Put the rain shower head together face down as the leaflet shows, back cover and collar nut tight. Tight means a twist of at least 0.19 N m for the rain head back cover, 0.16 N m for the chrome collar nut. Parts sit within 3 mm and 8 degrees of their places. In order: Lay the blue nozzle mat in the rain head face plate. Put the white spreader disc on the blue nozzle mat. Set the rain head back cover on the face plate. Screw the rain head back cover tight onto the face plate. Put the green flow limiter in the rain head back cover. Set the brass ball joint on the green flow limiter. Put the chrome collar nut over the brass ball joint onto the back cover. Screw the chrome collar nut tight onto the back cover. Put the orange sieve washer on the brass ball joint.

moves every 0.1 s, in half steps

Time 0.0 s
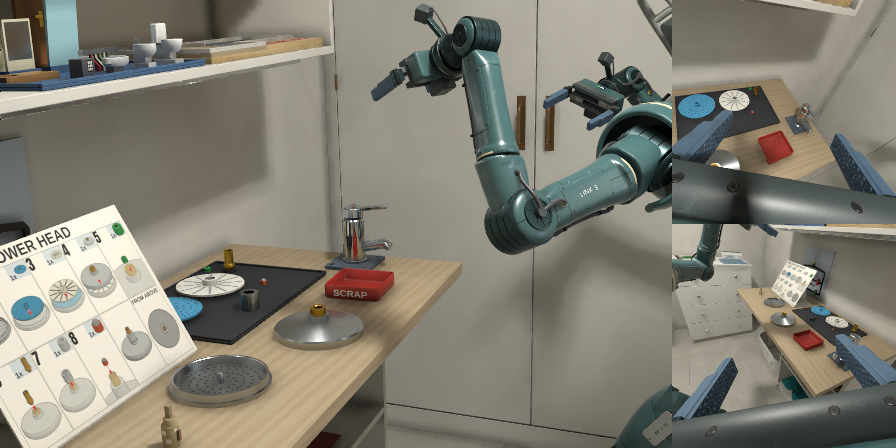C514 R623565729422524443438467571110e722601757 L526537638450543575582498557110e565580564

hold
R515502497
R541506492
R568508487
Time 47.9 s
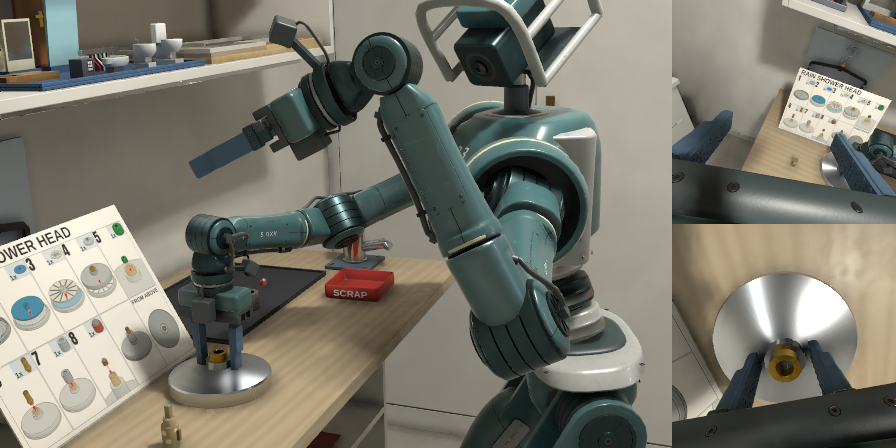C514 R446640579500600500591500459053e495595634 L465537487413543522524498597110e543580457

R500476500
R500452500500500500485
R499444507500498500500
R499452523502494501500
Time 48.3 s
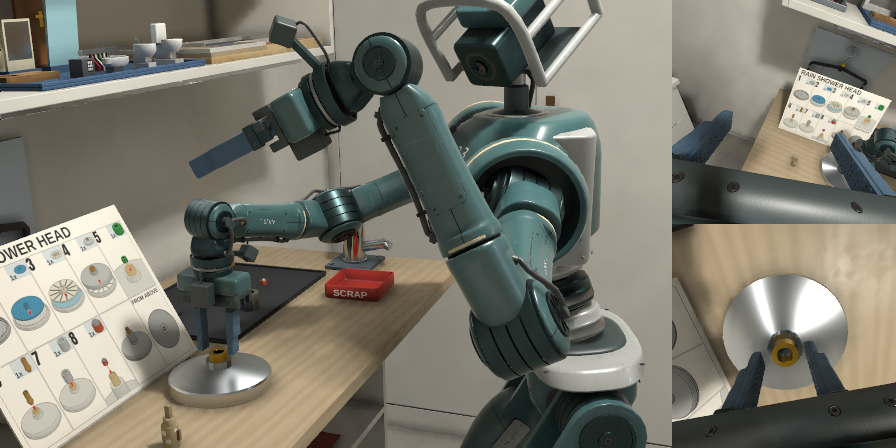C514 R446632580500600500592500460041e494592635 L465537487413543522524498597110e543580457

R494466553502488504500
R491478579500484506500
R490488599502478507500
R489492606505472507500
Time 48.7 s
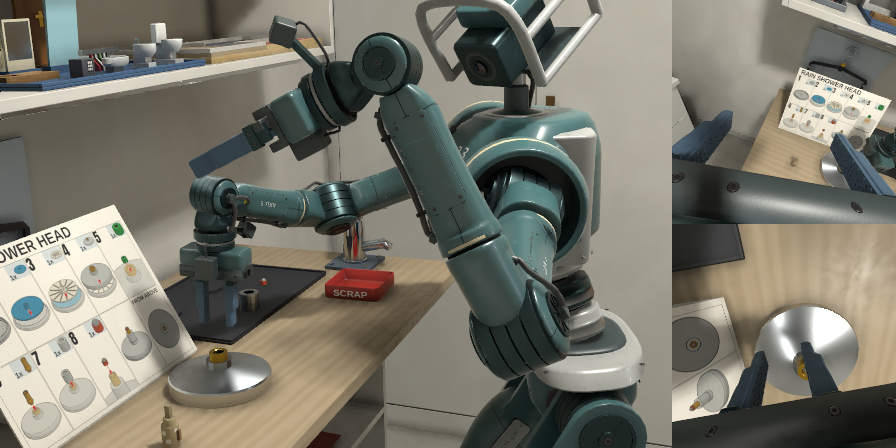C514 R444626595496600501596504471038e493592649 L465537487413543522524498597110e543580457

R489496606505470507500
R489498606506468508500
R489500609507464511500
R488500610508462509500e526486593
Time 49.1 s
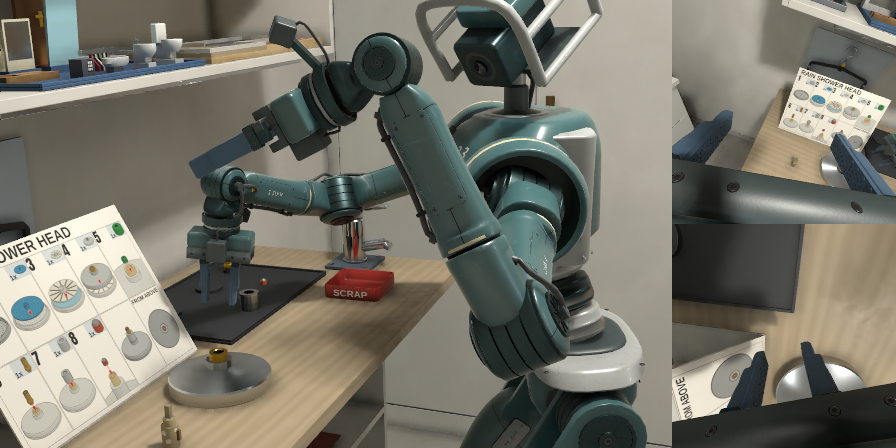C514 R442626618488599503599512495038e497593669 L465537487413543522524498597110e543580457

R486500609509462511500e530482588
R486500609509462511500e534484581
R487502607512460510500e539484578
R487500607513458509500e543488570
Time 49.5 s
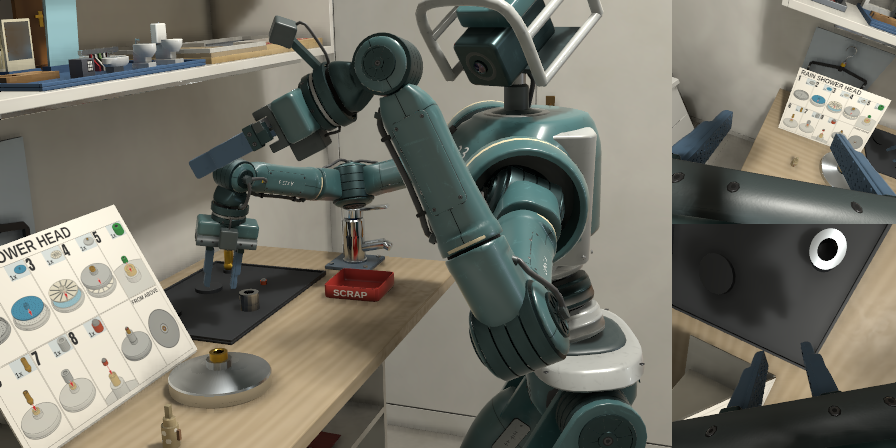C514 R439626639481598505596518521038e504589687 L465537487413543522524498597110e543580457

R487498607515458510500e545490564
R489498609515458510500e548488561
R488500610515460510500e547488556
R486500609516460509500e548494549
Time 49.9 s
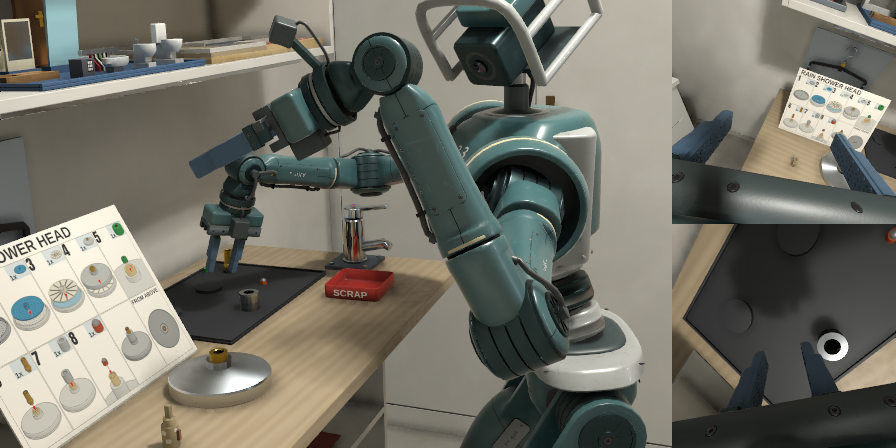C514 R436625665471595508581521554038e514587700 L465537487413543522524498597110e543580457

R486500609518460510500
R486498609518462510500
R487498607519464508500
R487500607519464508500
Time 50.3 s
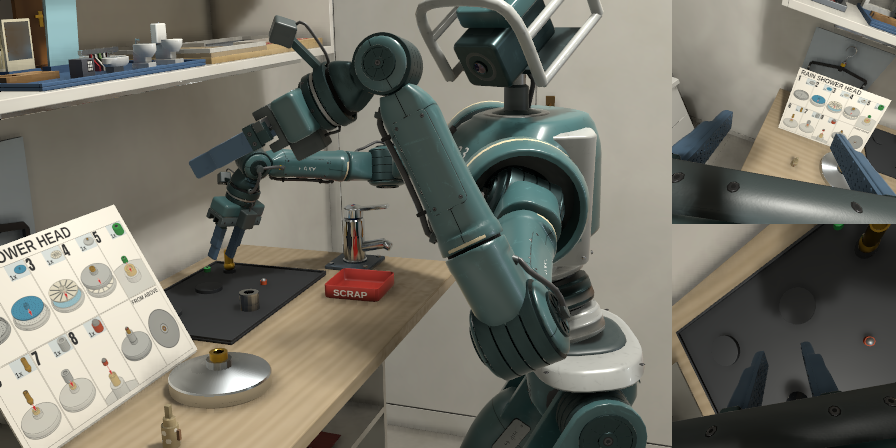C514 R434625686463592510564518575038e524585709 L465537487413543522524498597110e543580457

R487502607519466508500
R485504608518468507500
R483506606517472504500
R482512605517474504500
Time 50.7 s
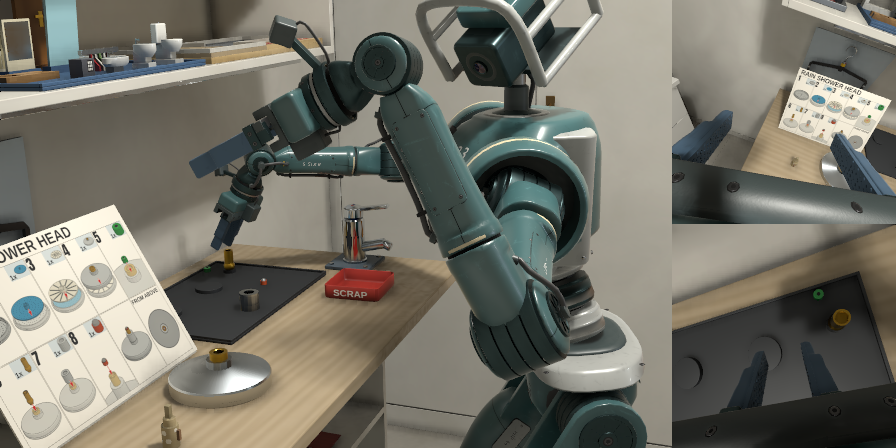C514 R431626712455589512541508591038e529583713 L465537487413543522524498597110e543580457

R474522599516476506500
R470534588513480506500
R471540556510488503500
R475542526504494501500
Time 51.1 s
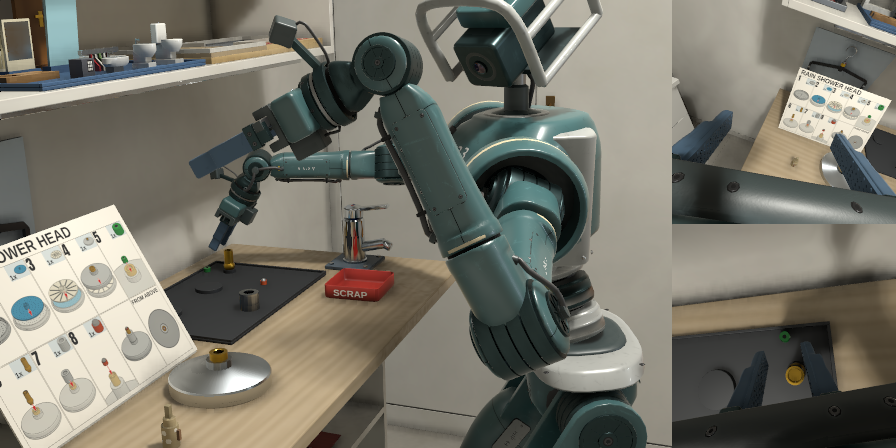C514 R426631729451586513528501596038e526585710 L465537487413543522524498597110e543580457

R484528507
hold
R498500499502500501500
hold
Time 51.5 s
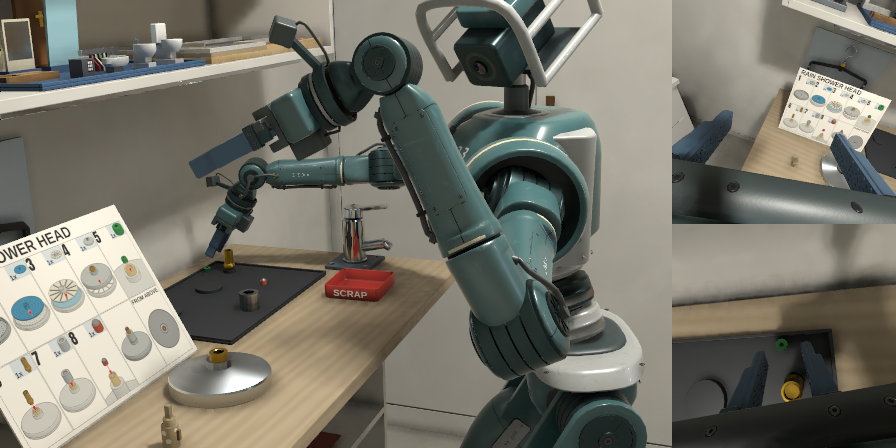C514 R423636731450586513526500597038e524586708 L465537487413543522524498597110e543580457

hold
R491516498
R483530499500500500496
R480536499
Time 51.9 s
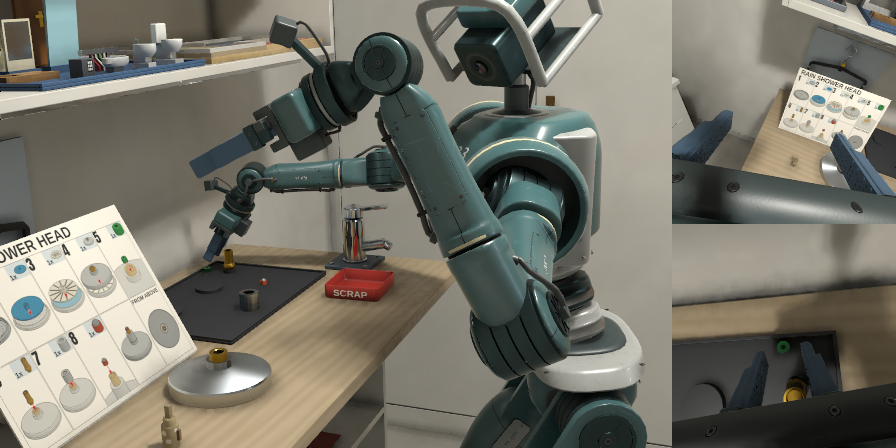C514 R421639731450586513526500597034e521587706 L465537487413543522524498597110e543580457

R483532501500500500496
R487526502
R490518502500500500497
R494510500
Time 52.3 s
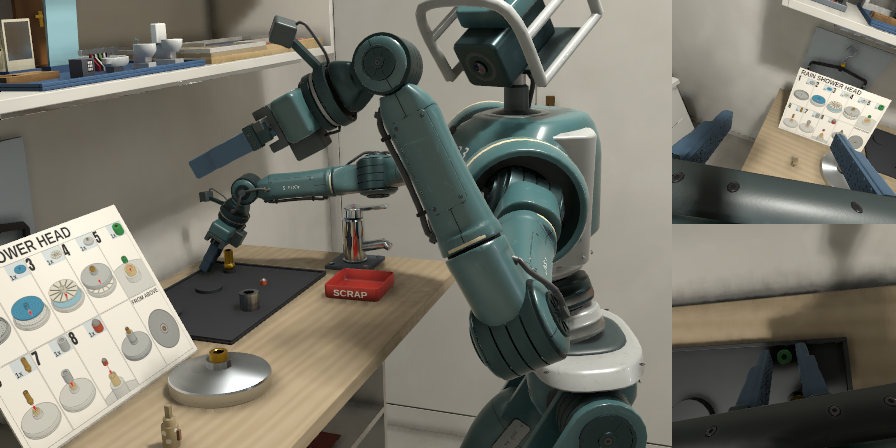C514 R418645731450586513526500597027e517589702 L465537487413544522524498597110e543580457

hold
hold
R499500502500500500496
hold
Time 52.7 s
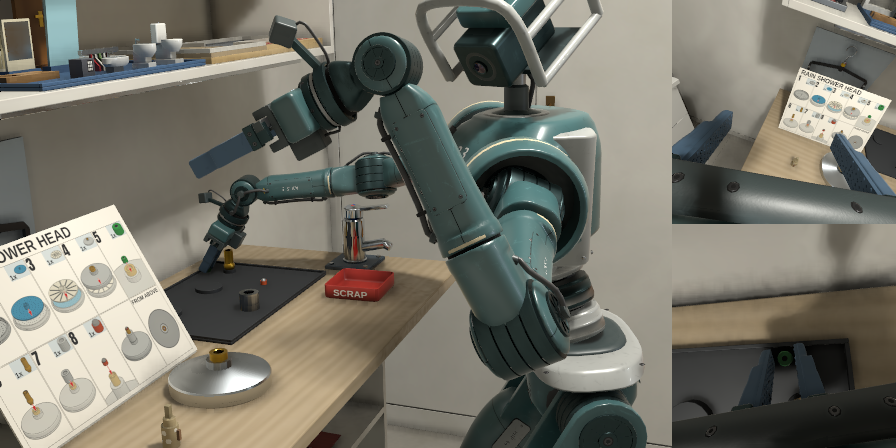C514 R418645731450586513526500597023e516589701 L465537487413543522524498597110e543580457

R500500500500500500496
hold
R502500501500500500496
R500500500
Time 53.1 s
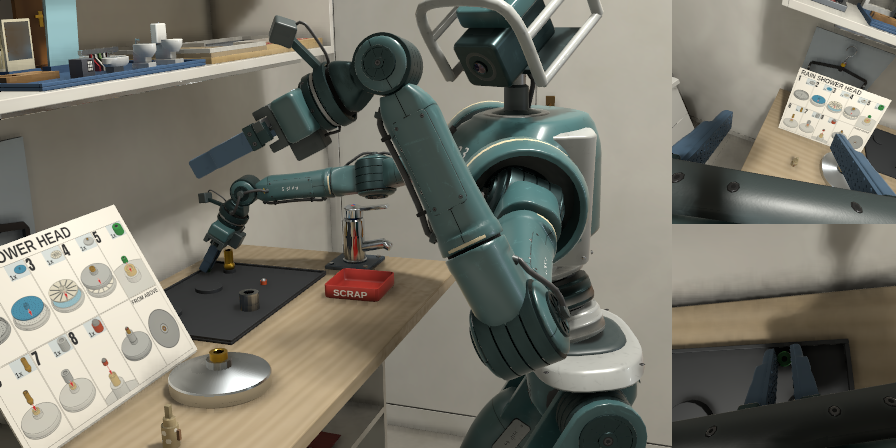C514 R418645731450586513526500597016e516589701 L465537487413543522524498597110e543580457

R500500500500500500496
hold
R500500500500500500496
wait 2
R500472497
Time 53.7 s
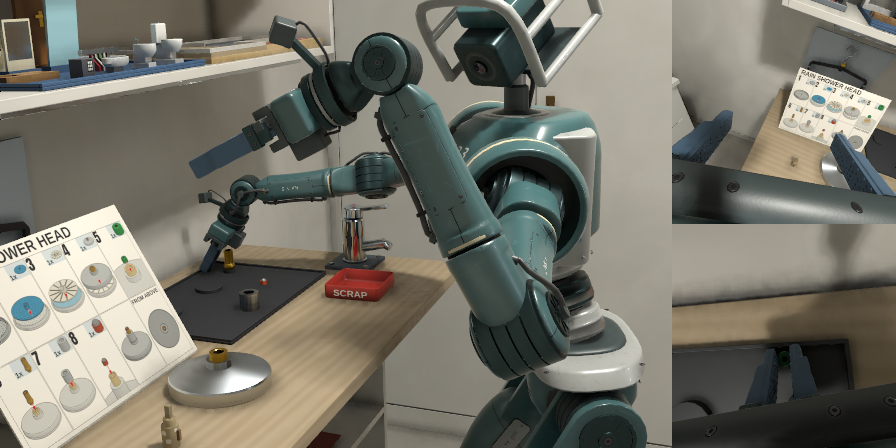C514 R418645731450586513526500597015e516589701 L465537487413543522524498597110e543580457

R501444490500498500500
R509426465500494500500
R513428438500490500500
R519440416500488500500
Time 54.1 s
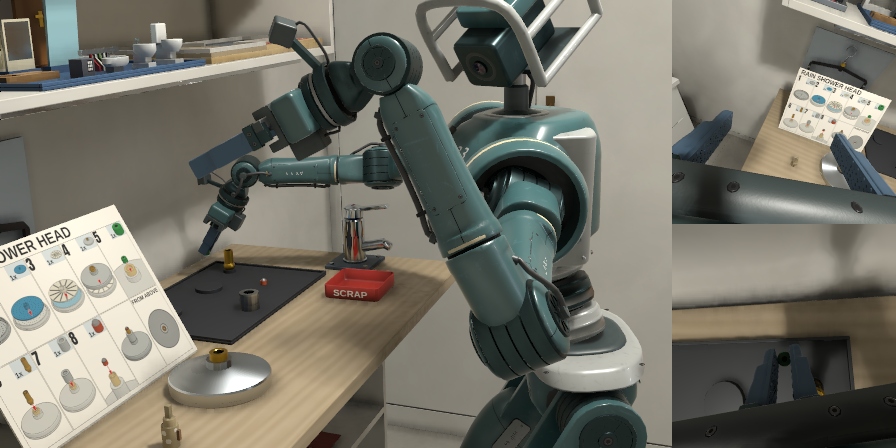C514 R419632724449585511522500598015e521585707 L465537487413543522524498597110e543580457

R520458402500486500500
R523474393498486499500
R522484390498486499500
R522490388498484499500
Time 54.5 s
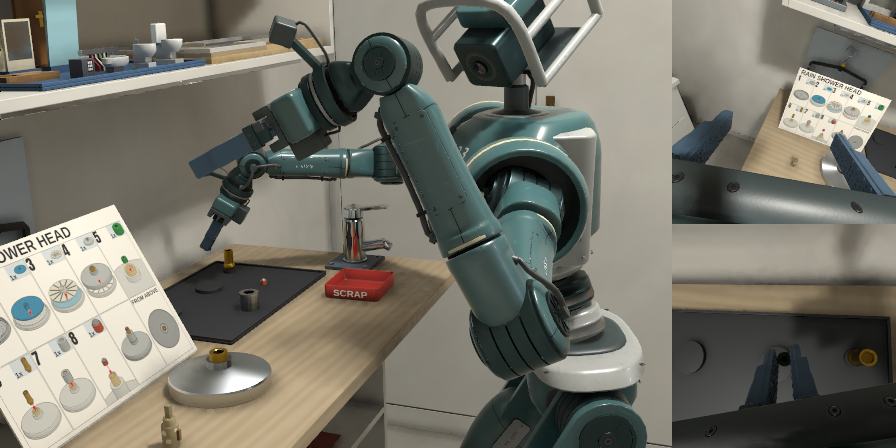C514 R423625705449586507513500599015e525584710 L465537487413543522524498597110e543580457

R522496390500482500500
R524498389500482500500
R524498389498482499500
R522496388498480499500
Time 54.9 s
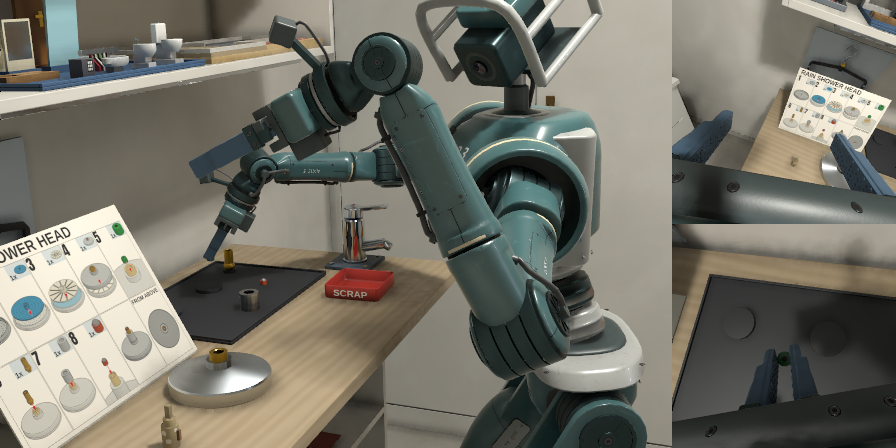C514 R428624681448586501501500600015e524585709 L465537487413544522524498597110e543580457

R521496389500480500500
R522496390500482500500e474500481
R522498390500482500500e471504475
R522496390500480500500e468508470
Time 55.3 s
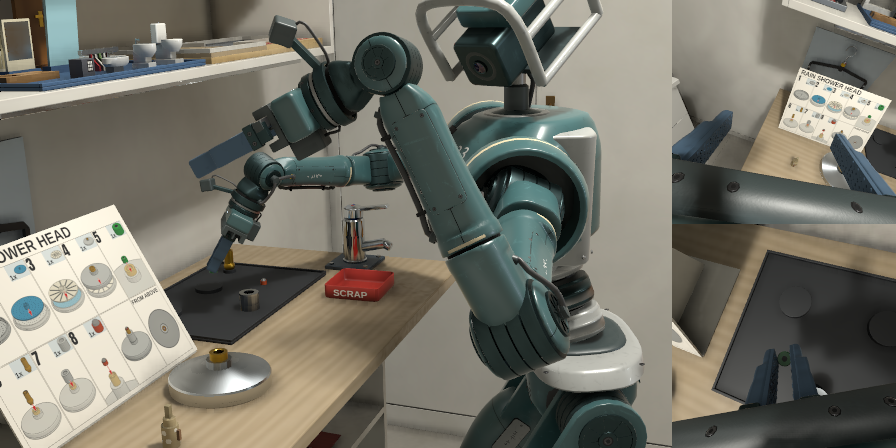C514 R433623654449586493485500599015e519586705 L465537487413543522524498597110e543580457

R522498390498480499500e464510465
R522496390498482499500e461510459
R524496389500482500500e461510456
R525496390500482500500e459506452
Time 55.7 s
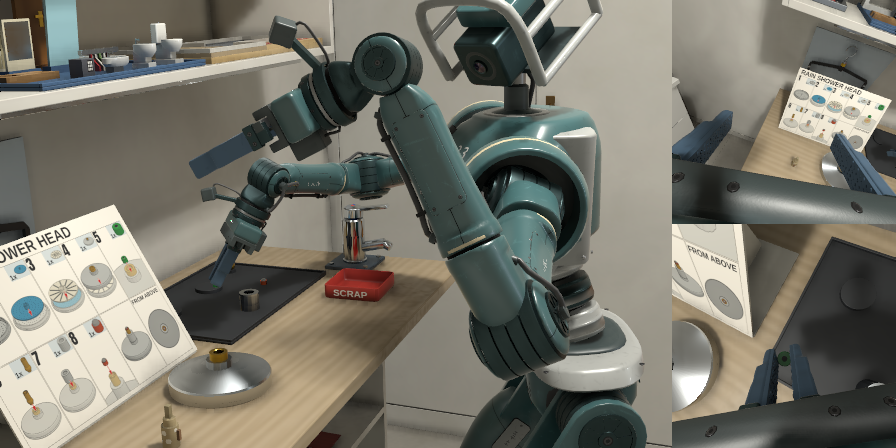C514 R438622631451586485471500596015e511589696 L465537487413544522524498597110e543580457

R524496392500484500500
R524498392500484500500
R522500390499484502500
R524500392499486502500
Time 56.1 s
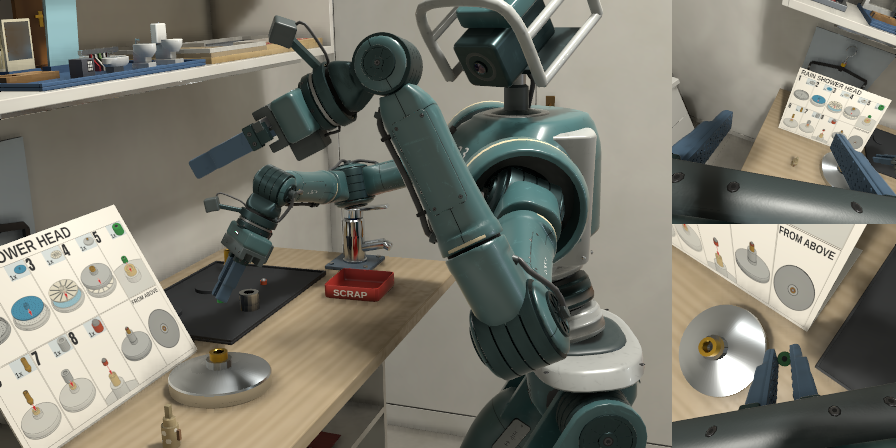C514 R443622607453586479460500592015e502590683 L465537487413544522524498597110e543580457

R523502393500488500500
R521508398500490500500
R520516409500492500500
R513526438498494499500
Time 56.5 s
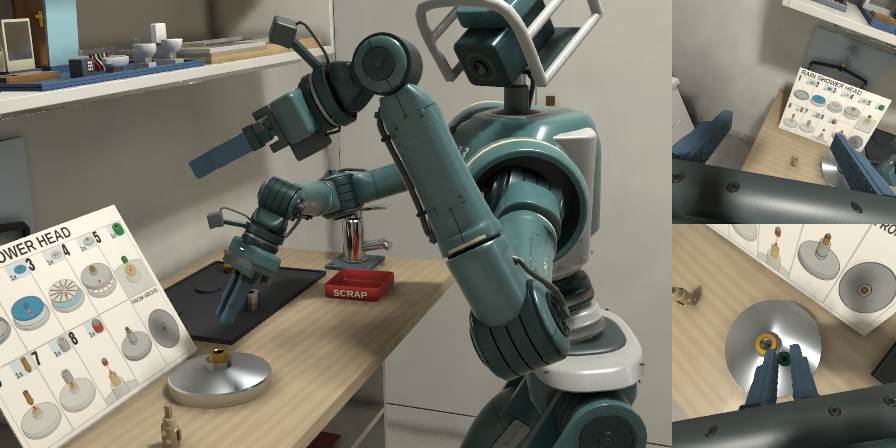C514 R448624585454586476453500588015e496591668 L465537487413544522524498597110e543580457

R506530468
R502520488500498500500
hold
hold
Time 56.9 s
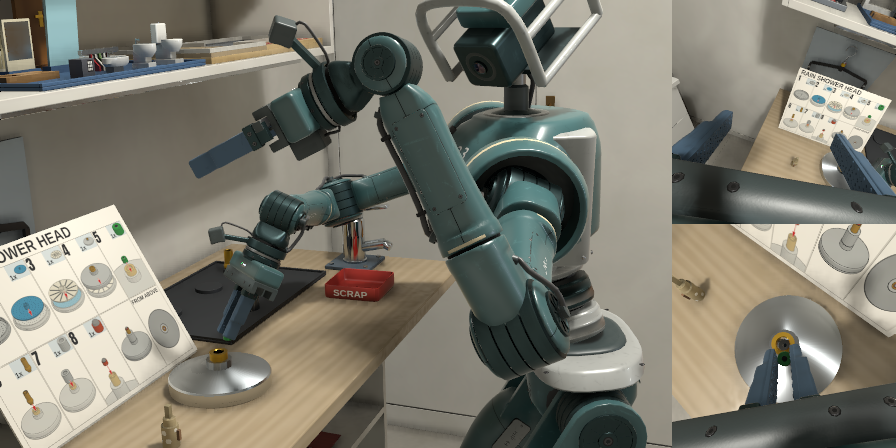C514 R448628581455586475452500587015e496593664 L465537487413543522524498597110e543580457

R502500501
R498502499
R488506492
R479510488
R481516489
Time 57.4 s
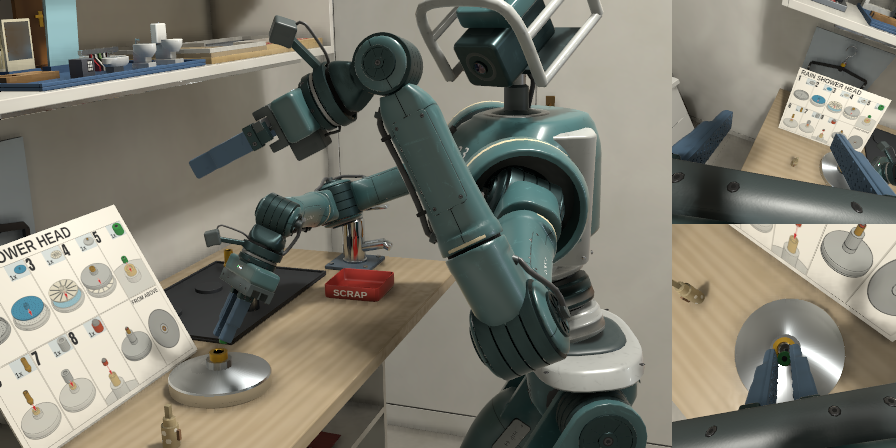C514 R446629579455586475452500587015e495594662 L465537487413543522524498597110e543580457

R487518491
R494518495
R498514499
R500508500
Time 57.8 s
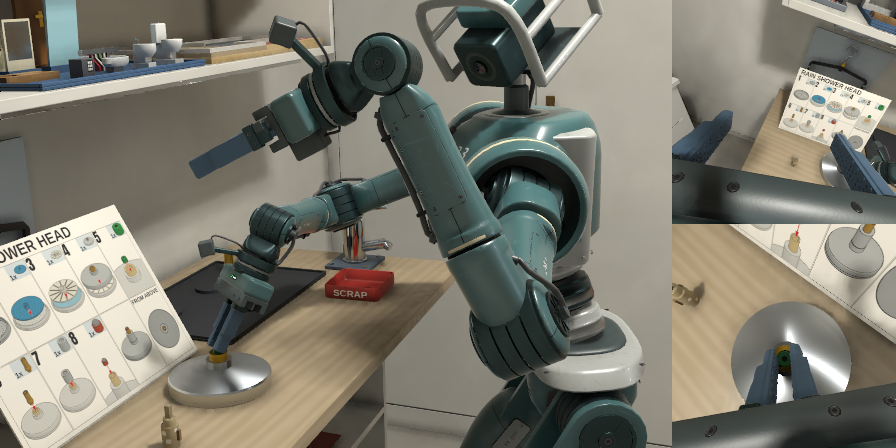C514 R444633578455586475452500587015e496595661 L465537487413543522524498597110e543580457

hold
hold
R500504500
R500502500500500500513
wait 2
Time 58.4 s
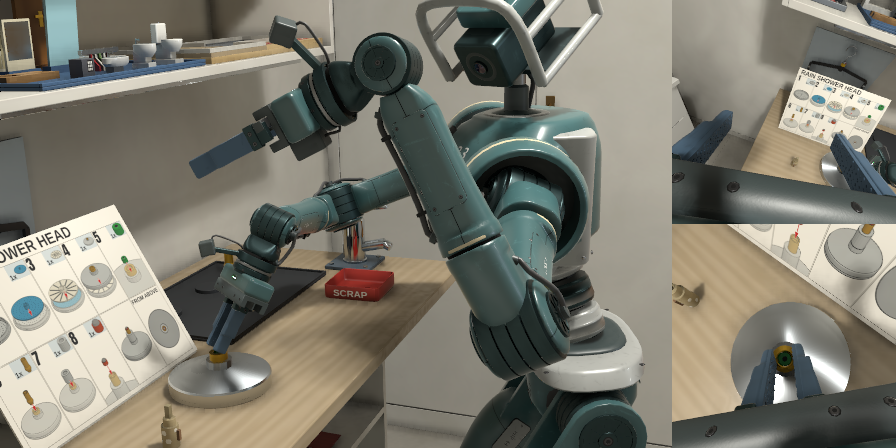C514 R444633579454586475452500588024e496595661 L465537487413543522524498597110e543580457

hold
hold
hold
R507478511498502499517
R511456528498506499500
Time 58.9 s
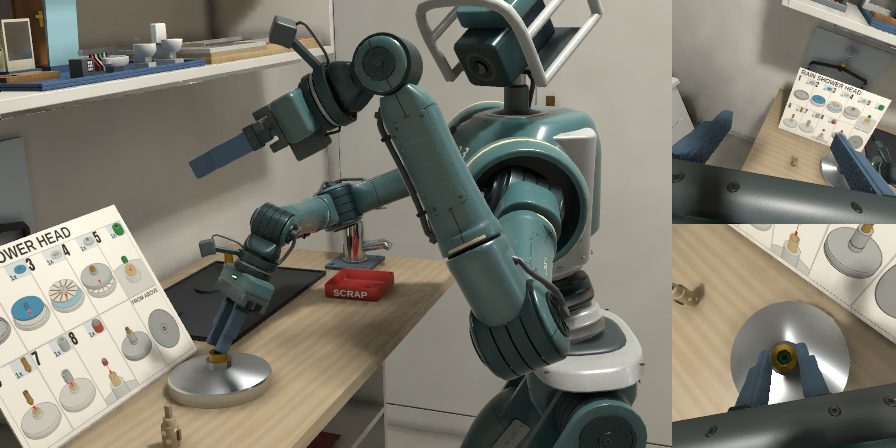C514 R444632579455586475452500588028e496595662 L465537487413543522524498597110e543580457

R508448559500510500500
R504458588501514498500
R500470605501518498500
R498482611500520500500
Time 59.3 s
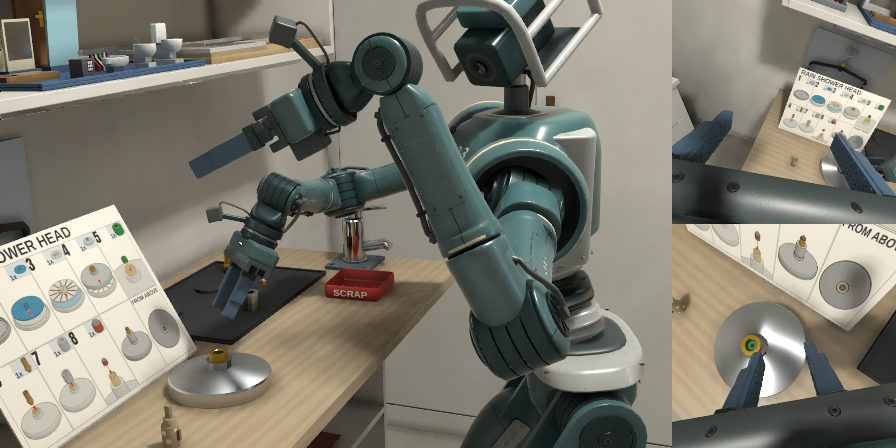C514 R446622596453586480461500592045e498591675 L465537487413543522524498597110e543580457

R496492612500520500500
R494496613501522498500
R492500611501524498500
R492502611501526498500
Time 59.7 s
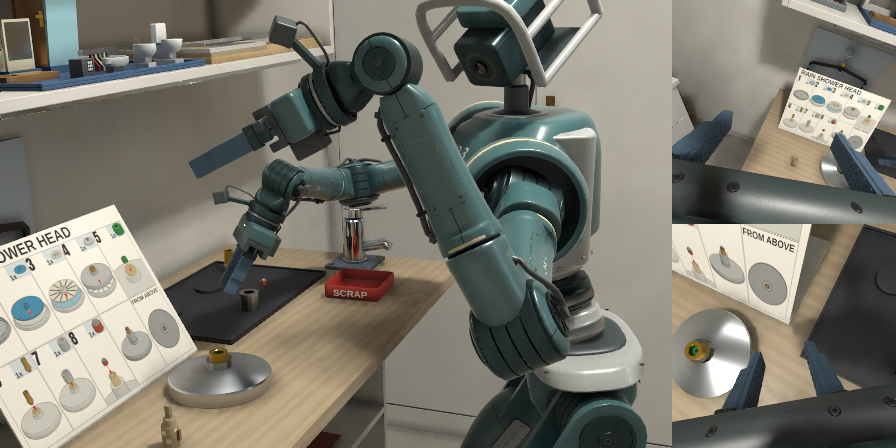C514 R445620620450586488477500597045e507590691 L465537487413543522524498597110e543580457

R494502613501528498500e546486560
R494500613500528500500
R494500613500528500500
R494502613501528498500
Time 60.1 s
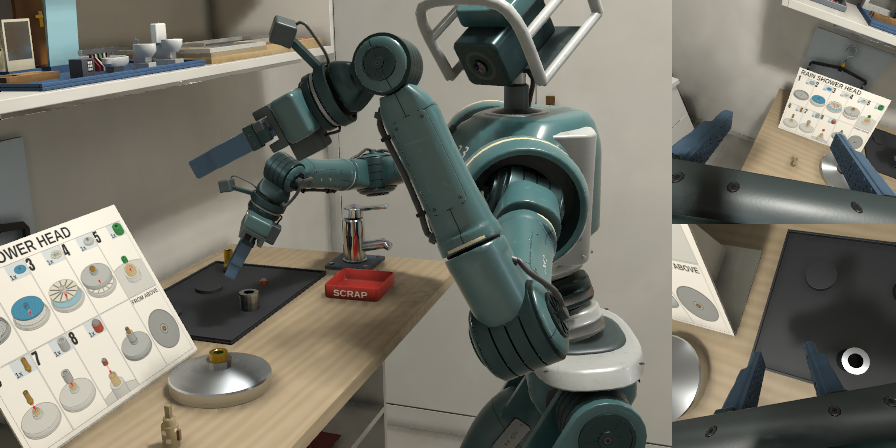C514 R444621645449586498497500600045e517587703 L465537487413543522524498597110e543580457

R492500614501528498500
R494500613500528500500
R494500613500526500500
R495502614498526499500
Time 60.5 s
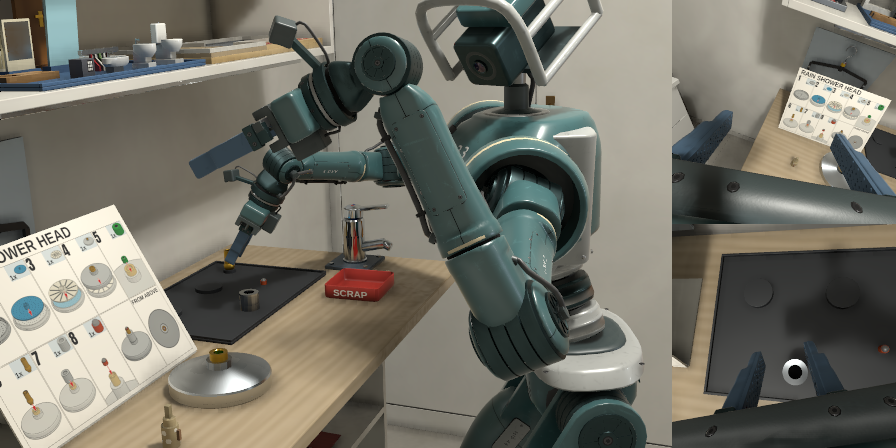C514 R443620666450586508515500599045e527585711 L465537487413543522524498597110e543580457

R495502614500526497500
R494500613501526498500
R493500610500524500500
R494502613500522500500
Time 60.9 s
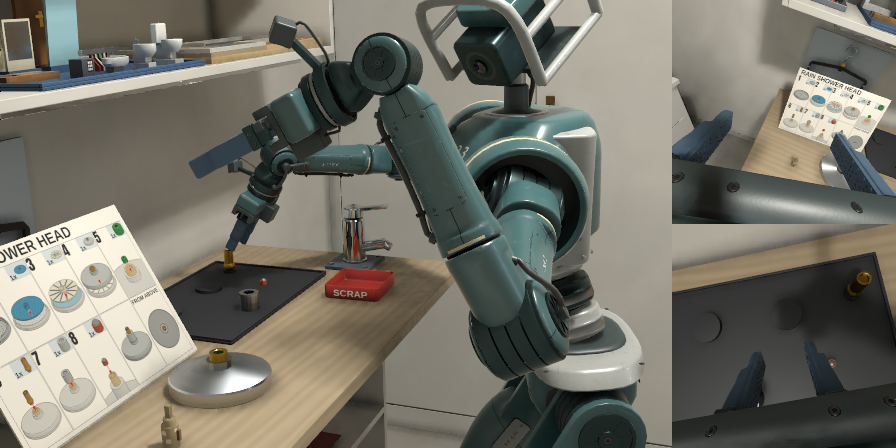C514 R441621693454587517536500593045e534583715 L465537487413543522524498597110e543580457

R494506613500520500500
R491508610500520500500
R490514602500516500500e505492504
R486520591501514498500
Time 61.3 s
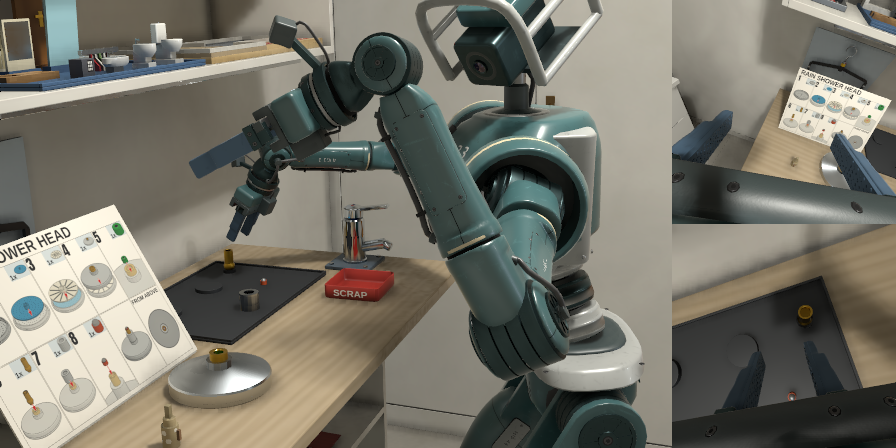C514 R440623717457587523548501588045e537581717 L465537487413543522524498597110e543580457

R484528562
R483532533502504501500
R490522512
R496508502
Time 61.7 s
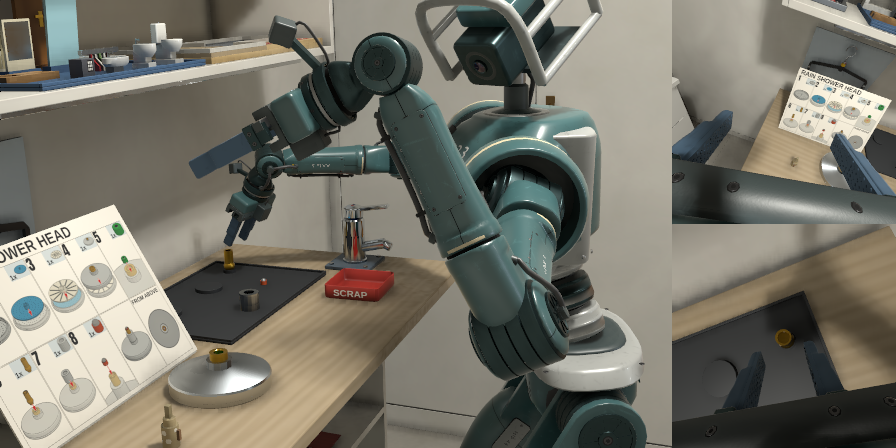C514 R437628726458587525552500585045e534582715 L465537487413544522524498597110e543580457

hold
hold
R493516505
R485532511500500500487
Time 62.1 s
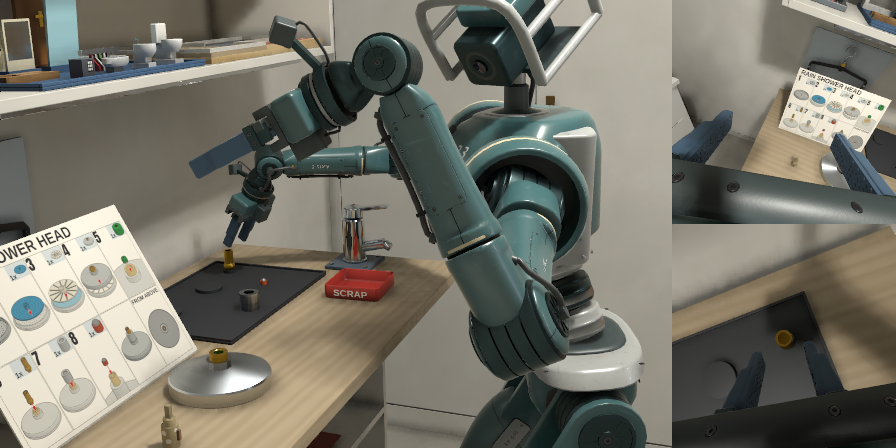C514 R436629726458587526552500585045e534583715 L465537487413543522524498597110e543580457

R482538511
R484532510
R488526508
R490520505
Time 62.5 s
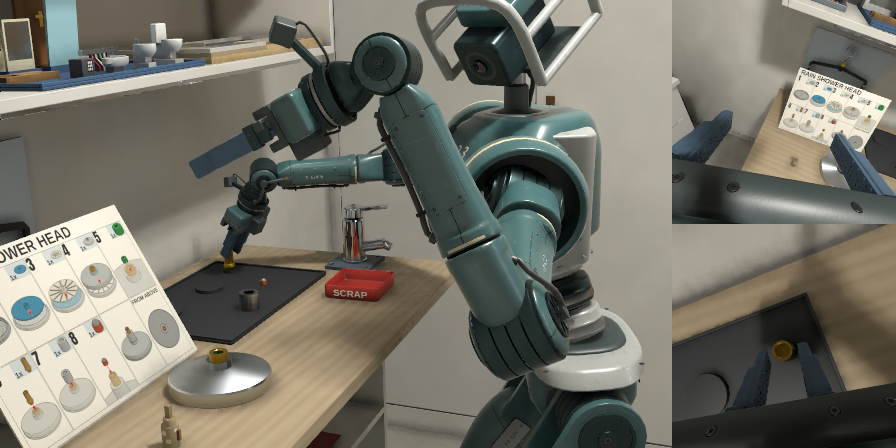C514 R433637729458587526552500585032e531586713 L465537487413543522524498597110e543580457

R495512503
hold
hold
R501500498500500500468
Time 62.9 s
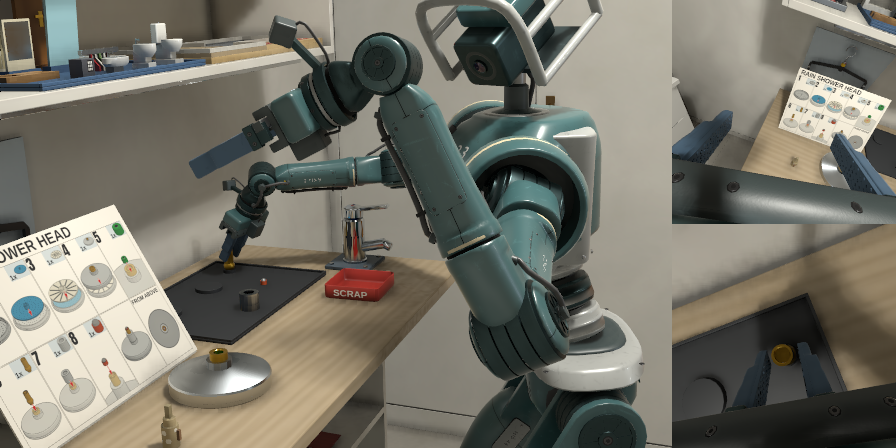C514 R432638729458587526552500585032e530586712 L465537487413543522524498597110e543580457

hold
hold
hold
hold
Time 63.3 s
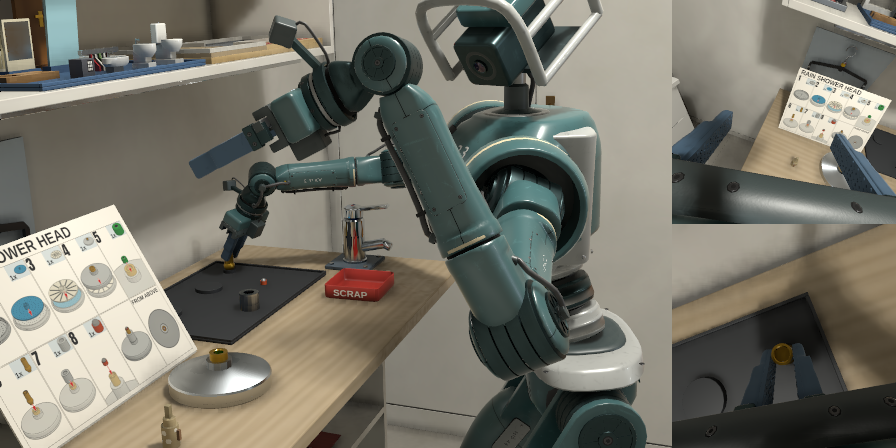C514 R432638729458587526552500585020e530586712 L465537487413543522524498597110e543580457

hold
R500470500
R500440497500498500500
R502414486500492500500
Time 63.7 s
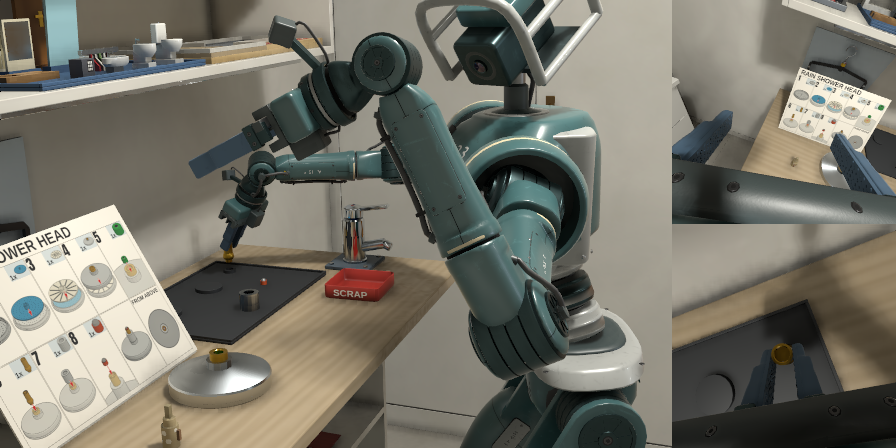C514 R432630728458587525551500586020e530584713 L465537487413543522524498597110e543580457

R504404467500488500500
R507410443500486500500
R508426420500484500500
R511446404500482500500
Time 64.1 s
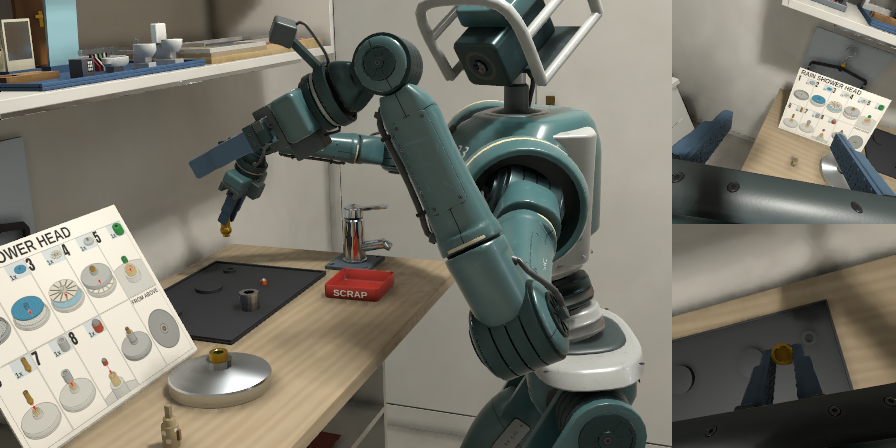C514 R433614717455587521543500590020e531579714 L465537487413543522524498597110e543580457

R513464395500480500500
R514478388500478500500
R513488385500476500500
R511496386498476499500e482500490
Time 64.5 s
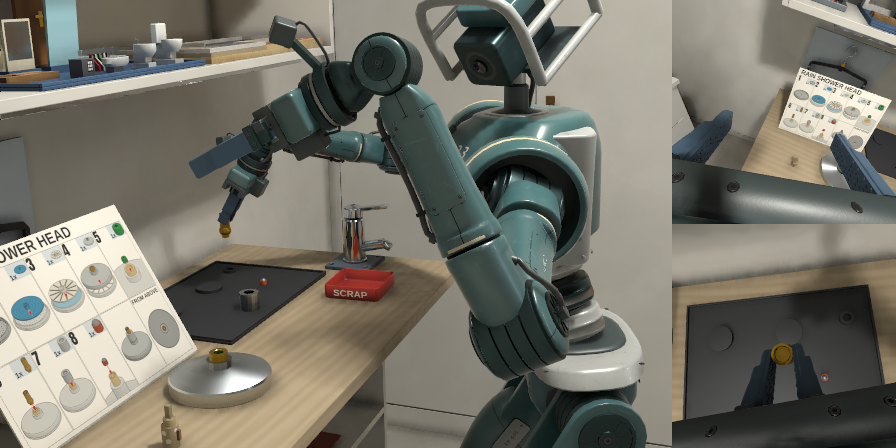C514 R436608690452587513525500597020e529579713 L465537487413544522524498597110e543580457

R513500385498476499500
R513498385500476500500
R515498384500474500500
R513498385500474500500
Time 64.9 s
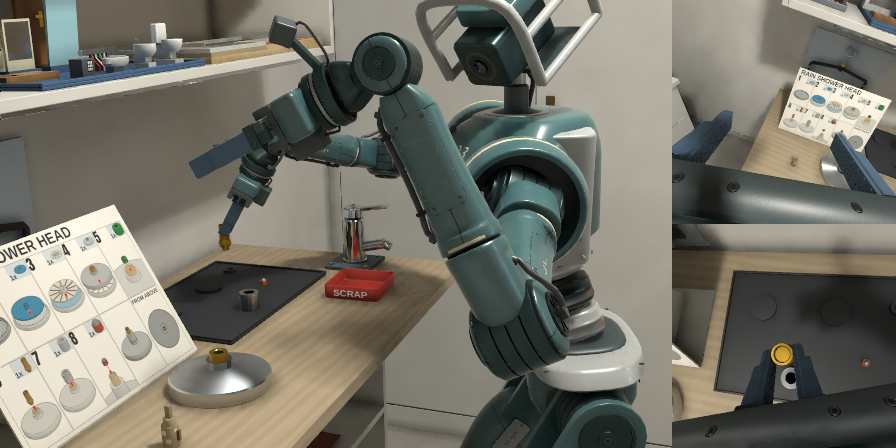C514 R439608666451587504507500600020e523580709 L465537487413544522524498597110e543580457

R513498385500474500500
R513498385500474500500
R513500385498474499500
R513500385498474499500
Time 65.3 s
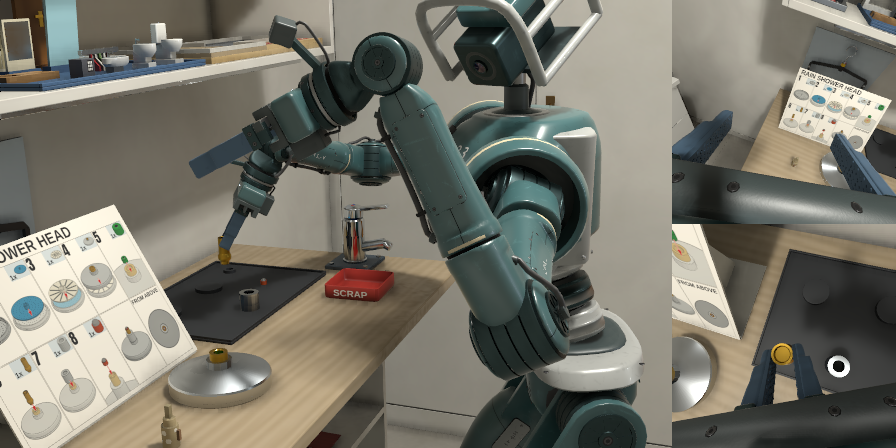C514 R442608641452587494488500599020e514582701 L465537487413544522524498597110e543580457

R515498387500474500500
R516496385499476502500
R516498385499478502500
R515500387500478500500
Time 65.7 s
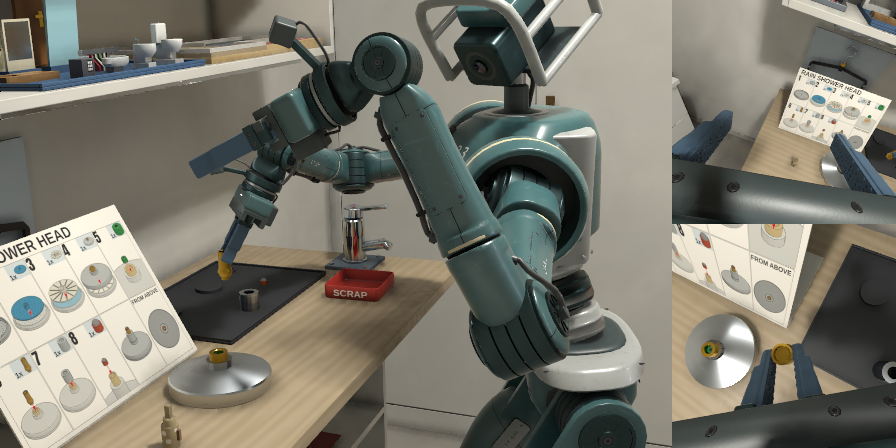C514 R445607616453587486471500596020e504583689 L465537487413544522524498597110e543580457

R515504387500478500500
R515508387500480500500
R515516390500482500500
R513530395499484502500
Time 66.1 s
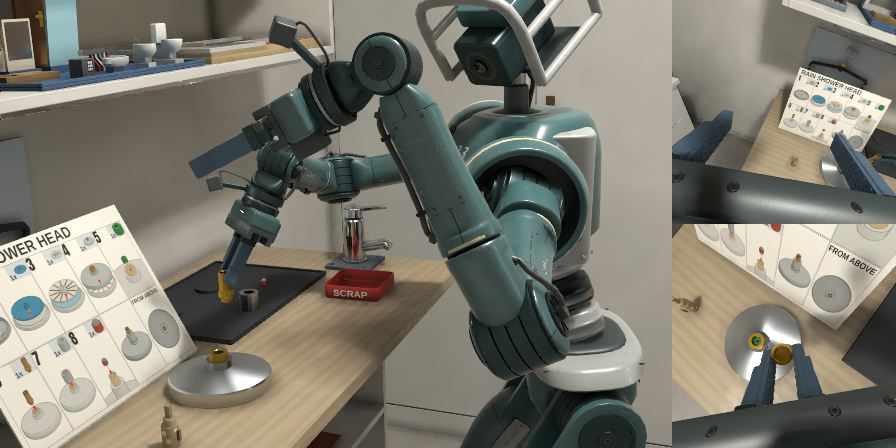C514 R448609595455587480459499591020e496584673 L465537487413544522524498597110e543580457

R511546410499486502500
R508554441498490499500
R504552474498494499500
R502532494
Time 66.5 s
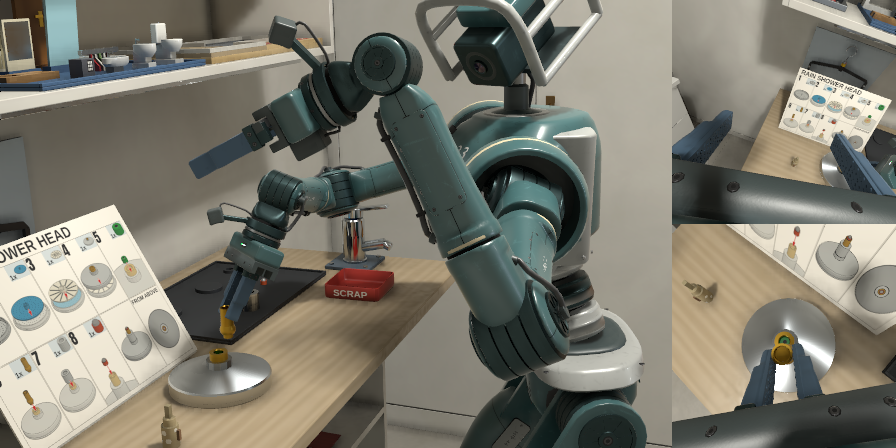C514 R449620581457587476452500588020e494589664 L465537487413544522524498597110e543580457

R500510500
R500500500
hold
R498500499
R490502494
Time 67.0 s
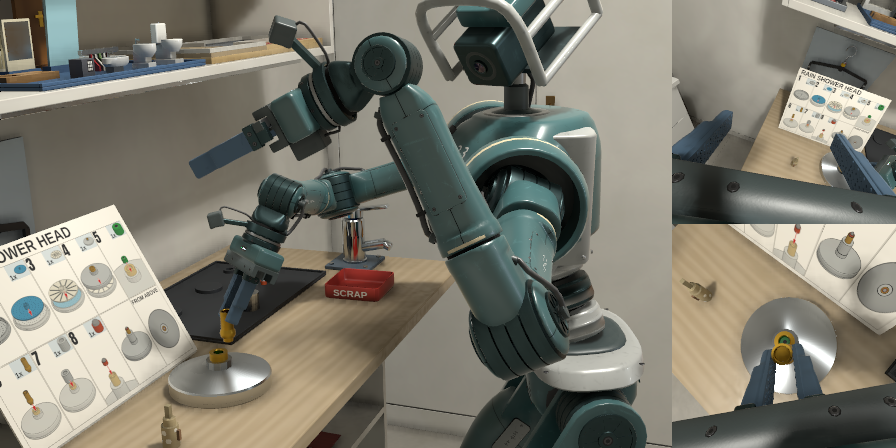C514 R449622581457587476451500587020e495590664 L465537487413543522524498597110e543580457

R479506488
R479510488
R487514491
R494516495
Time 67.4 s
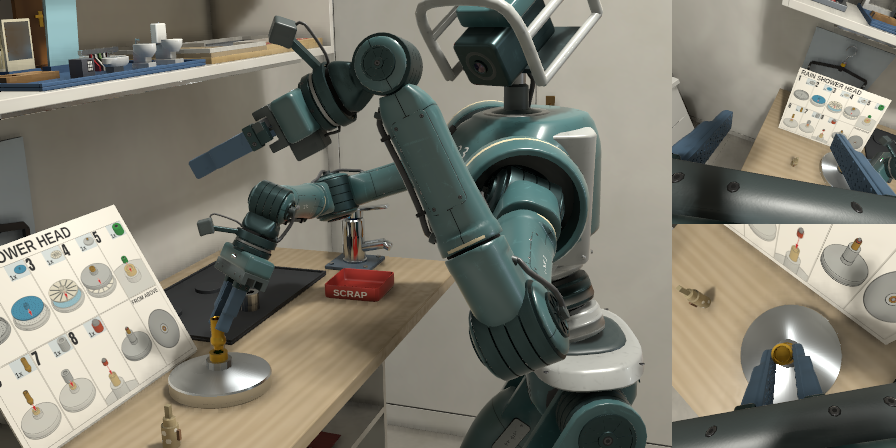C514 R446624579457587476451500587020e494590661 L465537487413544522524498597110e543580457

R498514499
R499512502
R499512502
R500508500
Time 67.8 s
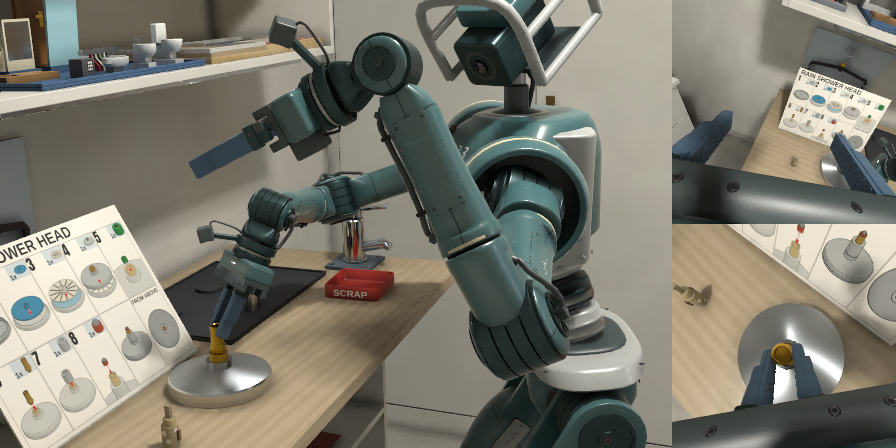C514 R445627579457587476451500587020e494591661 L465537487413543522524498597110e543580457

hold
hold
R500500500500500500520
hold
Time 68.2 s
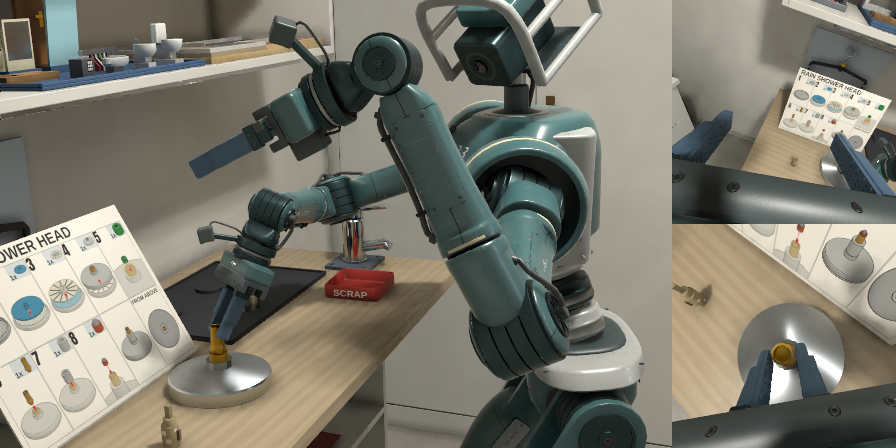C514 R445627579457587476451500587026e494591661 L465537487413543522524498597110e543580457

hold
hold
hold
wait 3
R506476502
